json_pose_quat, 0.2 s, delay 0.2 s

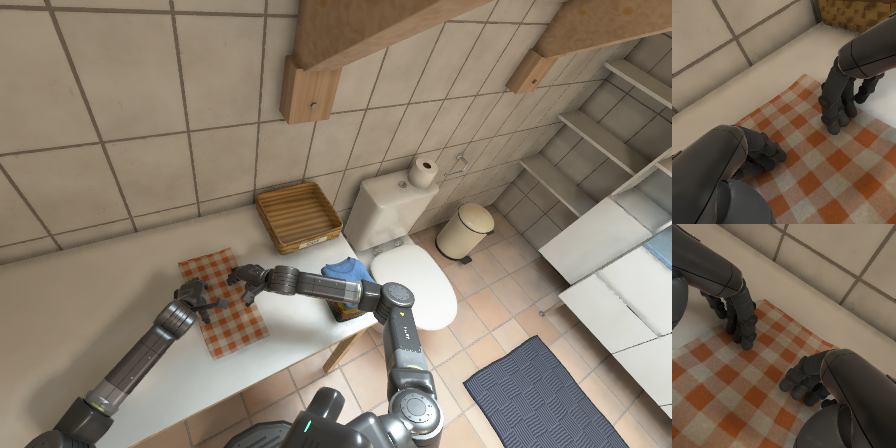R 554 -79 17, -1 25 -97, 97 23 5, 73, tips 15 1 124, 21 89 125, 4 89 125, -12 89 122, -27 88 110. L 560 22 17, -1 -25 -97, -98 20 -4, 89, tips 14 8 124, 21 -97 126, 4 -96 125, -12 -98 122, -28 -96 106. Base. Camera 109 90 994, 45 -46 -76, -48 -85 23
{"right": {"position": [0.554, -0.079, 0.017], "rotation": [0.081, -0.612, -0.781, -0.096], "gripper": 0.073, "thumb": [0.015, 0.001, 0.124], "index": [0.021, 0.089, 0.125], "middle": [0.004, 0.089, 0.125], "ring": [-0.012, 0.089, 0.122], "little": [-0.027, 0.088, 0.110]}, "left": {"position": [0.560, 0.022, 0.017], "rotation": [0.081, 0.627, -0.769, 0.094], "gripper": 0.089, "thumb": [0.014, 0.008, 0.124], "index": [0.021, -0.097, 0.126], "middle": [0.004, -0.096, 0.125], "ring": [-0.012, -0.098, 0.122], "little": [-0.028, -0.096, 0.106]}, "base": [0.000, 0.000, 0.000]}

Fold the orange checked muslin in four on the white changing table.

{"right": {"position": [0.555, -0.079, 0.017], "rotation": [0.080, -0.611, -0.781, -0.097], "gripper": 0.071, "thumb": [0.014, 0.004, 0.124], "little": [-0.027, 0.091, 0.108]}, "left": {"position": [0.560, 0.022, 0.016], "gripper": 0.067, "thumb": [0.015, -0.010, 0.126], "index": [0.021, -0.090, 0.127], "middle": [0.004, -0.092, 0.125], "ring": [-0.012, -0.091, 0.122], "little": [-0.028, -0.093, 0.108]}}
